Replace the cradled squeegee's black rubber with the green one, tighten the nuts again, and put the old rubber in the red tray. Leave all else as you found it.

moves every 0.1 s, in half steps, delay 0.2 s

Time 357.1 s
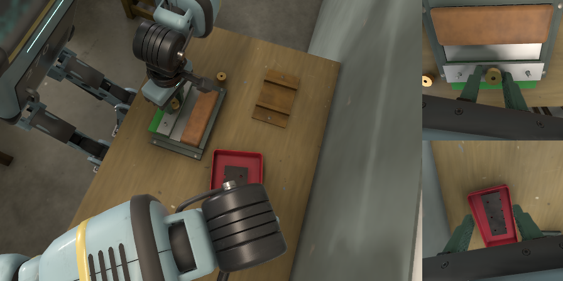C570 R507630254500600500401500510062e431581237 L476656329500600500461500408033e503597401

L502500499500388500500
L502500499501402502500
L500498500501444502500
L498500501500482500500
L500500500
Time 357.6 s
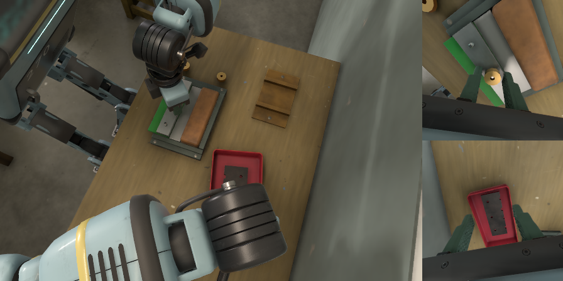C570 R506630254500600500401500510062e431581237 L476656329500600500553500415033e503597401

Le499492498
hold
hold
L500500500500500500467
L500500500
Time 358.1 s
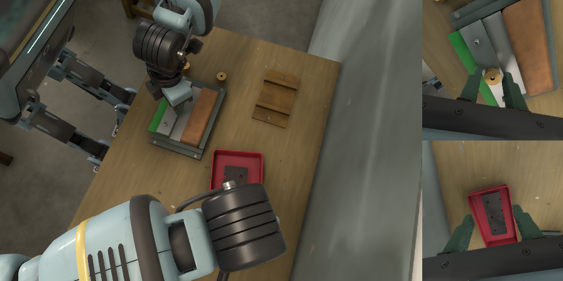C570 R506630254500600500401500510062e431581237 L476656329500600500556500417033e503596401

hold
hold
L500500500500514500500
L498500501500556500500
L498500501500594500500
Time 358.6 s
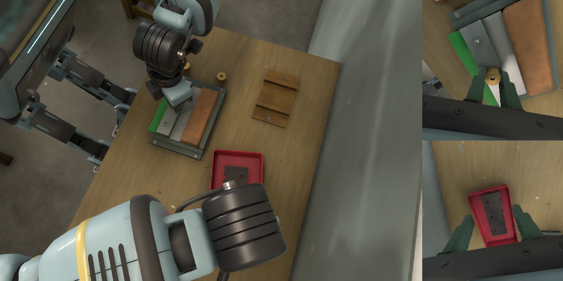C570 R506630254500600500401500510062e431581237 L476656329500600500555500416022e503596401

L500500500500610500500e501506502
L500500500500612500500
L500500500500612500500e500500500
L500500500498612501500
L500500500498612501500
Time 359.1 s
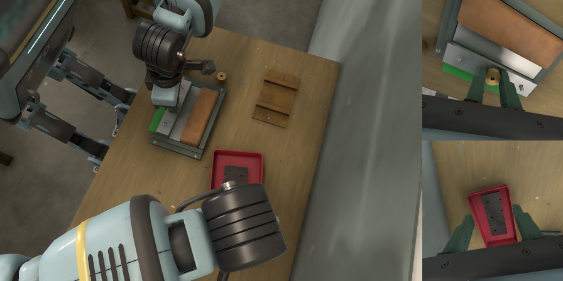C570 R506630254500600500401500510062e431581237 L476656329500600500469500405022e503597401

L500500500498612501500e502506506
L500500500498612501500
L500500500498612501500e501500504
L500500500498612501500
L500500500498614501500
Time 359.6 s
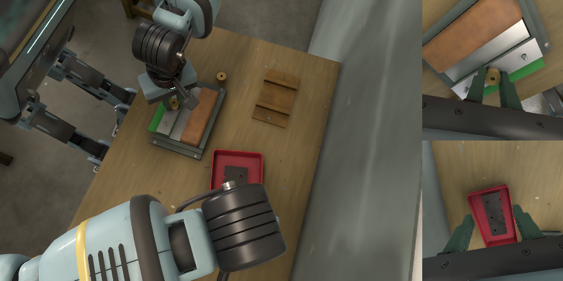C570 R506630254500600500401500510062e431581237 L476656329501600501402501480022e503598401

L500500500498612501500
L500500500497612502500e501502504
L502500499497612502500
L502500499498612501500
L502502499500612503500
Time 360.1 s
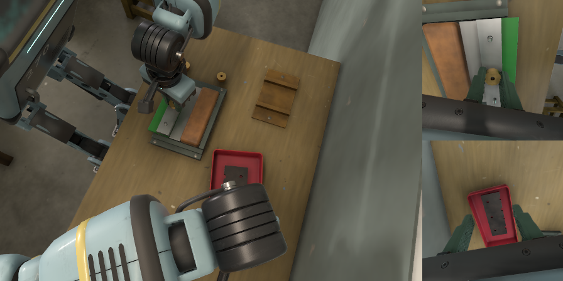C570 R506630254500600500401500510062e431581237 L476656329501600500435500576022e503599401

L500500500500614503500e500502500
L500502500498612501500
L499502498498612501500
L499500498500612503500e500502500
L499500498500612503500
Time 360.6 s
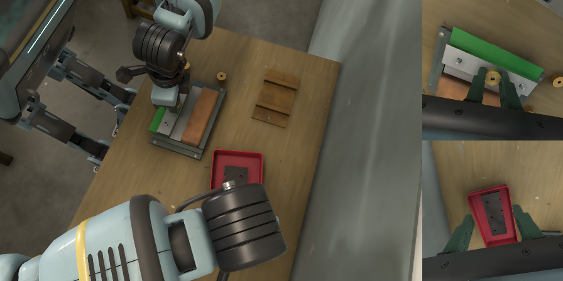C570 R506630254500600500401500510062e431581237 L476656329501600500534500594022e503601401

L499502498498614501500
L499502498498614501500e500502500
L499500498500612503500
L499500498500600503500
L499500498500558500500
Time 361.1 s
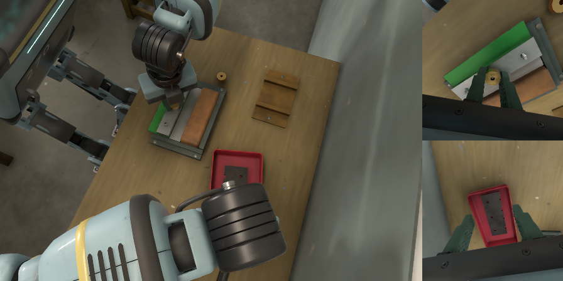C570 R506630254500600500401500510062e431581237 L476656329501600500599499517022e503601401

L499502498500520500500
hold
hold
L499500498501502502511
hold
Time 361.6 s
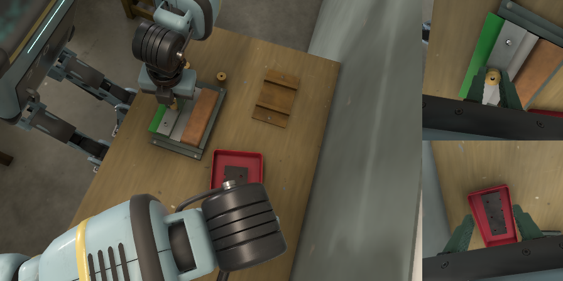C570 R506630254500600500401500510062e431581237 L476656329501600500598499482022e503602401

hold
L500500500500502500500
L501500502500488500500
L501500502500448500500e501494504
L500500500500412500500
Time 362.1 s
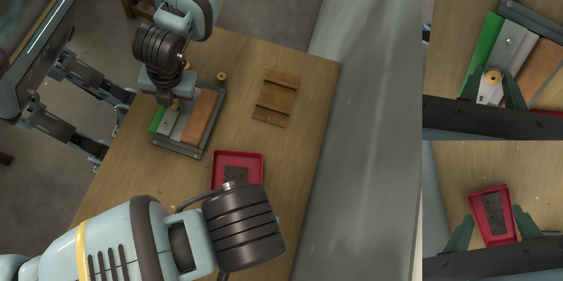C570 R506630254500600500401500510062e431581237 L476656328500600500598500482033e503602401

L500500500500398500500
L500500500500396500500e500498500
L501500502500396500500
L501500502501396502500
L500500500501394502500e500494500
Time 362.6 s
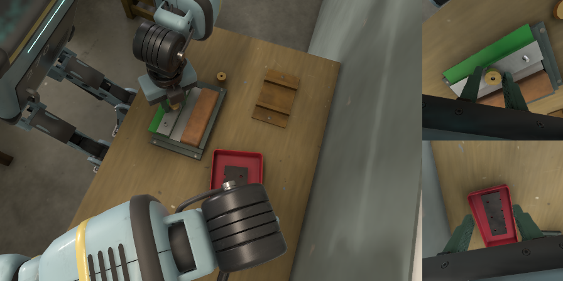C570 R506630254500600500401500510062e431581237 L476656329500600500579500561033e503601401

L500500500502408499500
L500500500502448499500
hold
hold
L500500500500500500467
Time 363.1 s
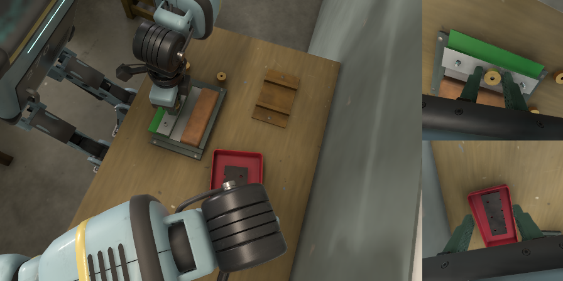C570 R506630254500600500401500510062e431581237 L476656329500600500519500598033e503600401

hold
hold
hold
L500500500500502500500
L500500500500534500500
L500500500498578501500
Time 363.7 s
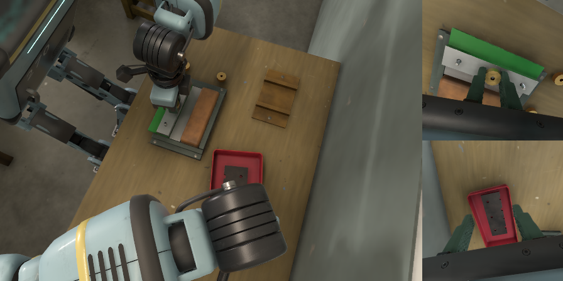C570 R506630254500600500401500510062e431581237 L476656329500600500519500598022e503600401

L500500500498574501500
L500500500498536501500
hold
L500500500500506500500
L500500500500508500500
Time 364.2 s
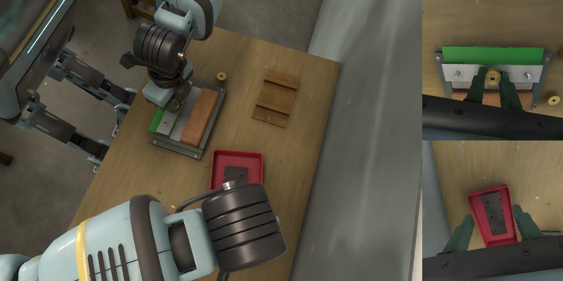C570 R506630254500600500401500510062e431581237 L476656329500600500555500583022e503601401

L500500500500538500500e500494500
L500500500498582501500
L499500498498576501500
L500500500500538500500
hold
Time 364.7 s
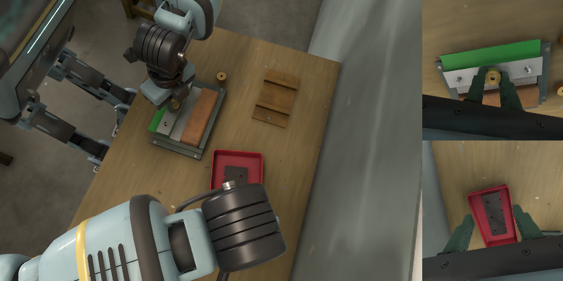C570 R506630254500600500401500510062e431581237 L476656329500600500582500557022e503601401

L500500500
L500500500500508500514
hold
hold
hold
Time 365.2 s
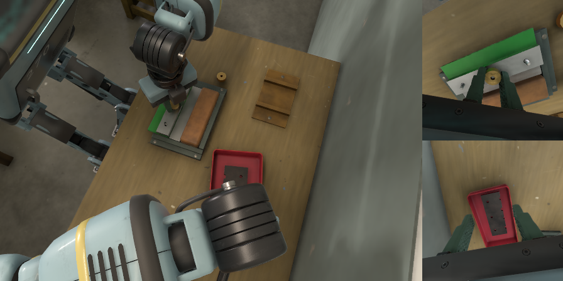C570 R506630254500600500401500510062e431581237 L476656329500600501585500553036e503601401

hold
L500494500
L500484500
L507472505
L514464512500498500500
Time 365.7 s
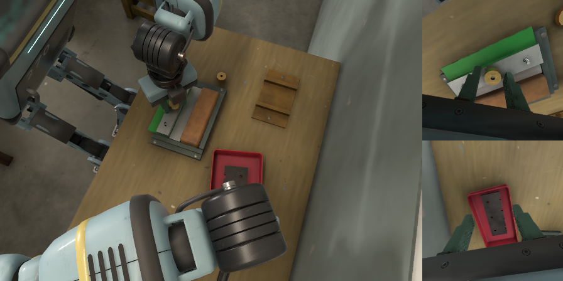C570 R506630254500600500401500510062e431581237 L476655329500600501586500551036e503600401

L530468525500470500500e505478535
L546482538500430500504e506480552
L553492544500406500500e506490562
L555496546500402500500e503494559
L555500546502402499500e501496553
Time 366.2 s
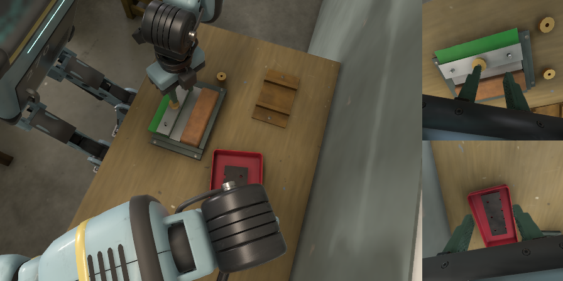C570 R506630254500600500401500510062e431581237 L485648336500600500556500583040e504596411

L555502546502400499500e500500554
L552506546501400502500e497502548
L552510543501400502500e496500547
L546520538500402500500e496504537
L537528530502402499500e497510528
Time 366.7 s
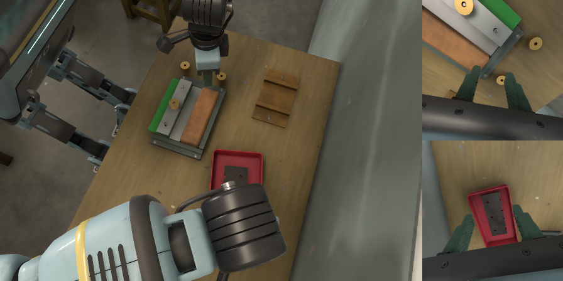C570 R506630254500600500401500510062e431581237 L499649347500600500475500597040e504596426

L522532518502402499500e498512514
L509532508500402500500e499514506
L502526503500430500500e501512507
L501518502500470500500
L500510500
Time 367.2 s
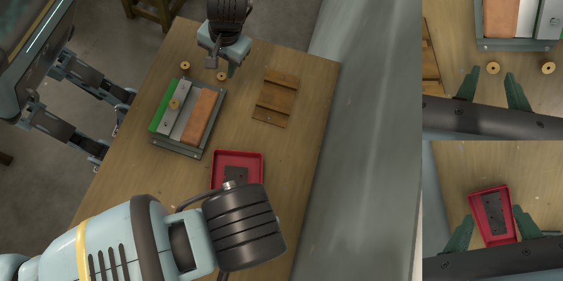C570 R506630254500600500401500510062e431581237 L505656353500600500408500540040e504599430

L500502500500500500500
hold
hold
L498514501
L498530501
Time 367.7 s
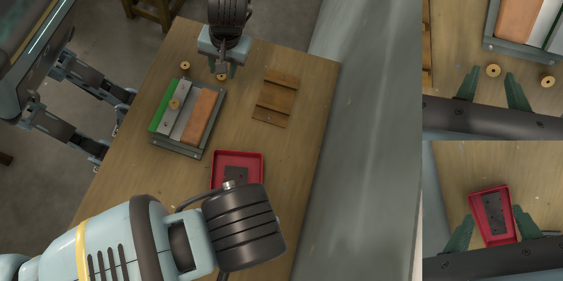C570 R506630254500600500401500510062e431581237 L505658353500600500406500534040e504600430

L498532501
L498526501
L498514501
hold
hold
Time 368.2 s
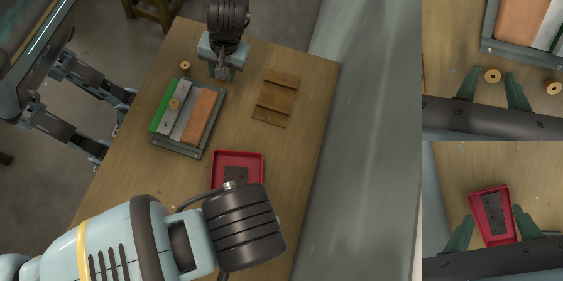C570 R506630254500600500401500510062e431581237 L505665353500600500406500534040e504603431

L500500500500500500460
hold
hold
hold
hold
hold
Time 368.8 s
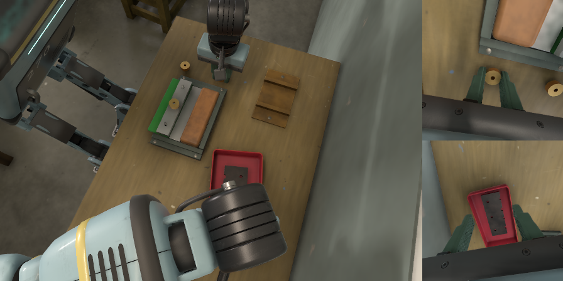C570 R506630254500600500401500510062e431581237 L505665353500600500406500534022e504603431

L500498500
L500494500
L500486500500492500500
L500474500500454500500
L500464500500414500500e499476498
L496456498501396502500e499470498
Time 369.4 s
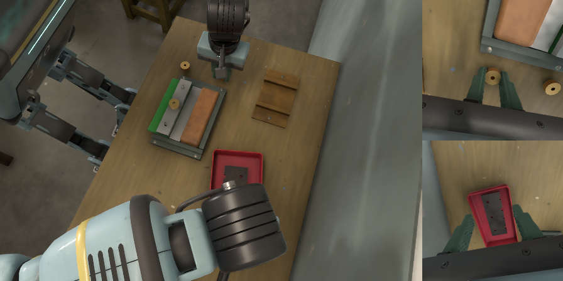C570 R506630254500600500401500510062e431581237 L505662353500600500402500520022e504602431

L493450495501392502500e499472493
L485448491501390502500e499470493
L478450489502392499500
L470458485502394499500
L463468483500398500500
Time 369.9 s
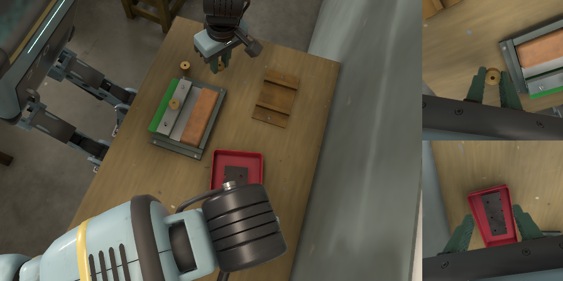C570 R506630254500600500401500510062e431581237 L502649352500600500431500428022e503594429

Re500498500 L458480480501400502500e498476478
L457488478501400502500e498472476
L457494478500400500500e497472474
L458498480500400500500e494460477
L465498482500400500500e486436473
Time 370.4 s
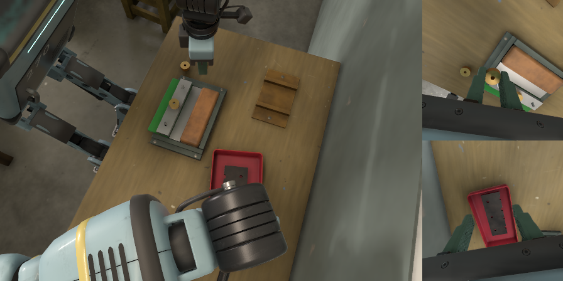C570 R506630254500600500401500510062e431581237 L491644347500600500518500402022e503587423

L469498484500396500500e484440474
L472500487500412500500e489464480
L477504490498452501500
L484506492
L491508495
